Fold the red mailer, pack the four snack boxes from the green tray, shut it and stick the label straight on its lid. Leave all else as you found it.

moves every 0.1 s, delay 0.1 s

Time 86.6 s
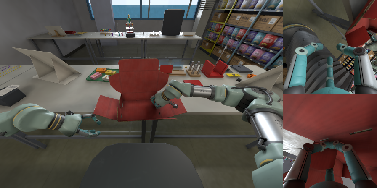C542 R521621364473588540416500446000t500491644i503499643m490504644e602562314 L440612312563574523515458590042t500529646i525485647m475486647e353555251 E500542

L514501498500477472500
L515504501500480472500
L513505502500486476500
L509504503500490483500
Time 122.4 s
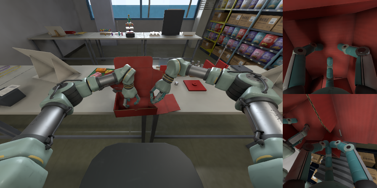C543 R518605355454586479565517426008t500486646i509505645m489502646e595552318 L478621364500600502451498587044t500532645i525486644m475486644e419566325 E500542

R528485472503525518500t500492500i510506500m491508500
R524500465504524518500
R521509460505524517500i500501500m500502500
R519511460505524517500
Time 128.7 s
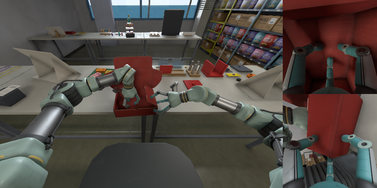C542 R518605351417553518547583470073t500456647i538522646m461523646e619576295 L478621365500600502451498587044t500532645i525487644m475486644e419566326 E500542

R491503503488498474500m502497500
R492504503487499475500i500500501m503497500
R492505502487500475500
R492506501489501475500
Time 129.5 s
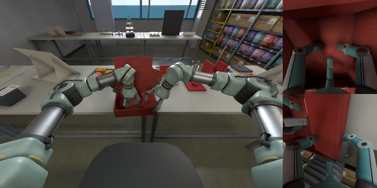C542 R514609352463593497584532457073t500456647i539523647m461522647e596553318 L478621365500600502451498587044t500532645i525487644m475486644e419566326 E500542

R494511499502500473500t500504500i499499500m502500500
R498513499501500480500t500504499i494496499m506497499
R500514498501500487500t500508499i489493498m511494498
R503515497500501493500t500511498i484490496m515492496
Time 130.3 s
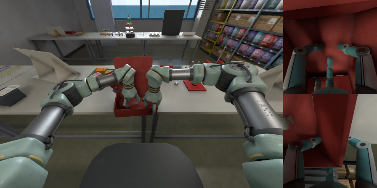C542 R514616350500600500590500457056t500466645i532520645m469517645e578544326 L478621365500600502451498587044t500532645i525486644m475486644e419566326 E500542

R504508497m507498499
R504507496
R504506496t500509499i489492498m510495498
R504505496i490493498
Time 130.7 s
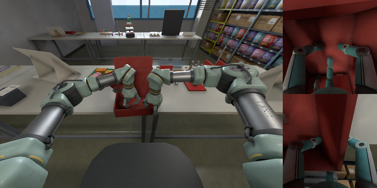C542 R515619349500600500590500457050t500466645i529517644m473516644e579545325 L478621365500600502451498587044t500532645i525486644m475486644e420566326 E500542

R504504496t500509498i490493498m508495499
R504504496t500505499i490494498
R504504496m507498499
R504504496t500507499i489493497m509497498
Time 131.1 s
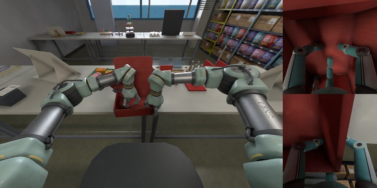C542 R517620348500600500590500457038t500473644i525514645m477512644e581546325 L478621365500600502451498587044t500532645i525486644m475486644e420566326 E500542

R504503496
R503502497t500507498i491494497m507497498
Rt500507498i491494497
Rm506498499
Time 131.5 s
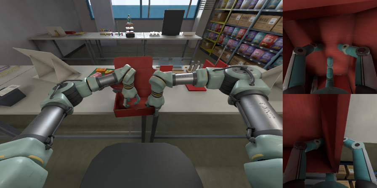C542 R518621347500600500590500457031t500475644i522512644m481510644e582546324 L478621365500600502451498587044t500532645i525486644m475486644e420566326 E500542

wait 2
R503502499t500511496i488492495m509496496
R505502499t500520490i476485486m521489487
R506501500t500527485i468481477m530485479
R506501500t500526485
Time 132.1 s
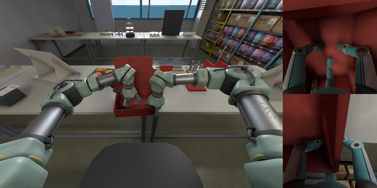C542 R518621347500600500590500457028t500477644i521511644m482508644e583546324 L479621365500600502451498587044t500532645i525486644m475486644e420566326 E500542

R507500501500499499500i470483479
R507499502t500519489m530490480
R506498503t500513493
R505498503t500507497i476484481m529496482
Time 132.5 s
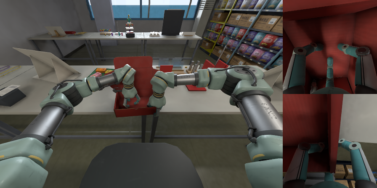C542 R520621346501600500591499458010t500491638i513508642m485500641e584546324 L479621365500600502451498587044t500532645i524486644m474486644e420566326 E500542

R505497503m528497482
R505497503t500508496m527498483
Rt500509494i478486482
R503498502500500500500
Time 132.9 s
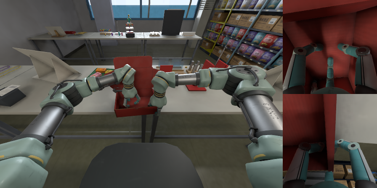C542 R521621347501600500591499458007t500490640i511506641m489501641e585546323 L479621365500600502451498587044t500532645i524486644m473487644e420566326 E500542

R502497502
hold
hold
Rm524496484
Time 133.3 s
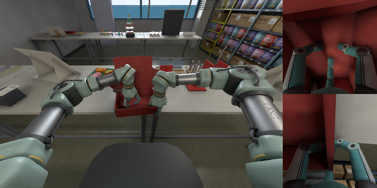C542 R522621347501600500591499459006t500489639i511506641m490503640e585546323 L479621365500600502451498587044t500532645i524486644m473487644e420566325 E500542

Rt500510494
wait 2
Rt500505497i484490488m519500489
R501498503t500501500i489492492m515503493
Rt500498501i492494494m511504495
R500498504t500498501i494495496m507503497
R500499504501499500500t500498502i497497498m503501499
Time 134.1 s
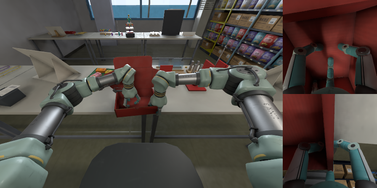C542 R522621347501600500591499459008t500487640i511506641m492508641e585546323 L479621365500600502451498587044t500533645i524486644m473488644e419566326 E500542

R499499504t500500501i496497498m504498499
Rt500504500i495496498m506496498
R499499504i496496499m507495498
R499500504501500501500
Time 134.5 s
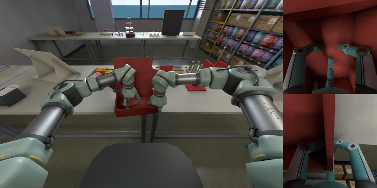C542 R521621348501600500591499460010t500486642i510507641m490509642e585546323 L478621365500600502451498587044t500533645i524486644m473488644e419566326 E500542

R499500503503499501500i497496499m507495497
R499500502509499501500m507494496
R499500501515500501500t500501500i498495499m507493496
R500499501519500502500
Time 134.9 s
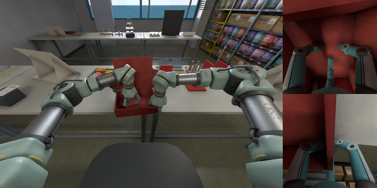C542 R521621348500600503592501461009t500488642i509507642m490509643e585546323 L478621365500600502451498587044t500533645i524486644m473488644e419566326 E500542

R499499501519500502500 L499511495i506496503
R499499501513500502500t500502499i498496498m506493496 L500506496499499500500t500504502i507495503m496494503
R498499502 L500499496502498501500t500499502i501499503m501497503
Rm505494497 L502492496504497501500t500497501i500499503m502498502
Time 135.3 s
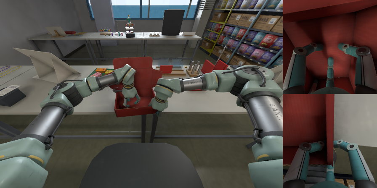C542 R521621348498597524592511462009t500487643i510507643m490508643e589546322 L479621365500600502451498587045t500534645i525487644m473487644e419566326 E500542

Rm504494498 L505482495507497501500t500495500i499499502m503499501
Rt500506498i494496497m504494498 L513466493512498501500t500495500i497500501m504501501
Rt500503500i498500500m499497501 L522453491517499500500t500495500i496502500m504502500
Rm499497501 L535453495515501495500t500495500i496502500m504502500
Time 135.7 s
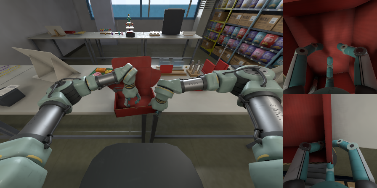C543 R521621348497597525592512462008t500486643i511505643m492505642e589545320 L481616363498599511448490585041t500529647i525486647m476486646e419563325 E500542

Rt500504499i497499500m500496500 L543460502510502489500t500495500i496503500m504503500
Rt500505498i497497499m502496499 L548467510505503485500t500495500i496502500m504503500
Ri496497498m503496498 L548470513504503483500t500495500i496502500m504502500
L540477511503503485500t500495500i495502500m505502500
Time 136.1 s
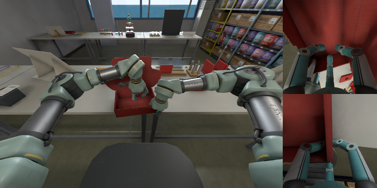C543 R521620348497597525592512462008t500487644i511506644m490504644e589545321 L495601364509596525448483584030t500523647i520489647m480489647e425557327 E500542

Rt500506498i495496498m505496498 L529485509502502489500t500495500i496503500m504502500
Rt500507497i494495497m506495497 L518493507t500495500i496503500m504503500
Rt500505498i497497499m503497499 L512497506t500495500i495503500m504503500
Rt500506497i495496497m504496498 L508499505t500495500i495502500m505503500
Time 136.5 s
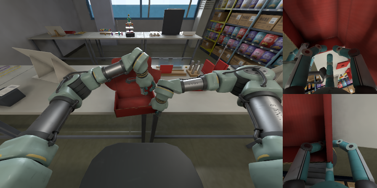C543 R521620348497597525592512462007t500487645i511506644m490504644e589545320 L508594368523593527448489585018t500517647i515492647m485491647e431559328 E500542

L507499505t500495500i495503500m505502500
Rt500508496i493495495m506494496 L507500504t500495500i495503500m505503500
Ri492494495m507494496 L507500505t500495500i495503500m505503500
Ri493494496 L507500505t500495500i495503500m505503500
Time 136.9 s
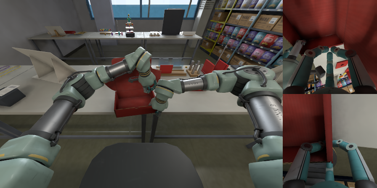C543 R521620348498597525592512462007t500487645i510506644m490504644e589545320 L511595370524593527448489585005t500510647i509495647m491494647e434558328 E500542

Rm506494496 L508499505t500499500i498501499m502501499
L508499504t500495498i494504497m506504497
L507500504i493504496m507504496
L507500505
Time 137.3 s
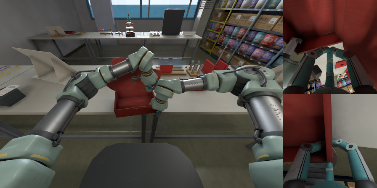C543 R521620348498597525592512462007t500487645i510505644m491503644e589545320 L514595372524593527448489585000t500508647i507496647m493496647e438558329 E500542

L507500505
L505499503
hold
hold
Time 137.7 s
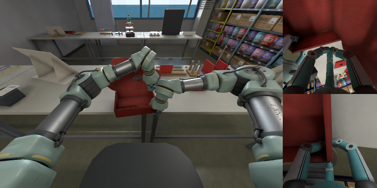C543 R521620348498597525592512462007t500487645i510505644m491503644e589545320 L516595374524593527448489585000t500507647i506496647m493496647e441558329 E500542

Rt500509496
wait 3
L498499499
hold
hold
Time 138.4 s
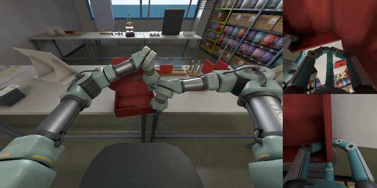C543 R521620348498597525592512462007t500488645i510505644m491503644e589545320 L516595374524593527448488585000t500507647i506496647m493496647e441558329 E500542

L499499498
Rt500509495i494494496m505494497
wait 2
L498504503500498500500
L497509506500496500500
L497512505500496500500
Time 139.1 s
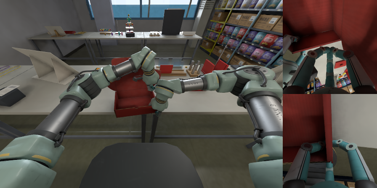C543 R521620348498597525592512462007t500488645i511505644m490503644e589545321 L516596375524593527447488584000t500507647i506496647m493496647e441558329 E500542

L499512502i494503497m506503497e501503500
L499511500e501505500
L499511499e501506500
L498513499
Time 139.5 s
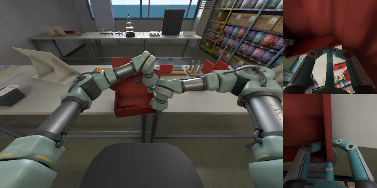C543 R521620348498597525592512462007t500488644i511505644m490503644e589545320 L515600376522593528445488582000t500507647i506496647m493496647e441560329 E500542

Rt500510494 L497516499
L497521500t500496498i496502498m506503497
L497525500
L497525500t500492496i493505497m512506493
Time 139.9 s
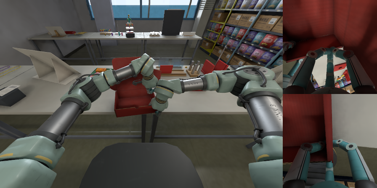C542 R521620348498597525592512462007t500488644i511505644m491503644e589546321 L515603377523593529445488582000t500508647i503497644m492497648e440562329 E500542

Rt500509496m504494497 L498523500t500488493i489508493m518509488
L499517501
L500512501t500486493i490509494m521509488
Rt500510494 L501506501
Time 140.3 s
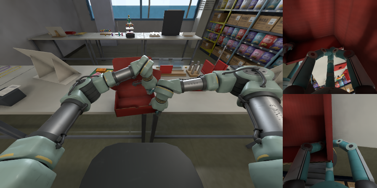C542 R521620349498597525592512462007t500488645i511505644m491503644e589546322 L515604377524592530445487582000t500507646i500497642m490497648e439563330 E500542

L502501501
R500499500501500500500 L502496501
L503493501
L502496500
